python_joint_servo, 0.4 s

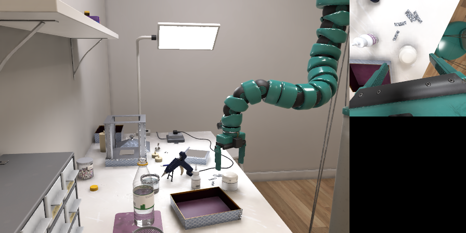R joints 57 4 -30 22 -59 -34 -128, 509 -410 102, -1 0 -100, -95 30 1, 110. Torso joints 840. Camera 1447 88 528, -75 -62 -22, -64 77 0
arm.servo_j([0.986, 0.078, -0.515, 0.388, -1.031, -0.599, -2.239])
arm.gripper.move(0.110)
torso.move(0.840)

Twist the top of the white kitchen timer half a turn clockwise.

arm.servo_j([0.992, 0.077, -0.512, 0.385, -1.021, -0.594, -2.234])
